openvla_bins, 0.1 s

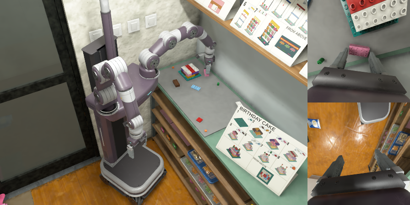R -85 249 1551, 1 71 70, 61 -56 56, 94. L 398 -248 2176, 2 71 71, 0 -71 71, 63. Base. Camera 2231, -2 -71 -70

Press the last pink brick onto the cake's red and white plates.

128 128 128 128 128 128 255 128 129 129 128 127 128 171 128 128 128
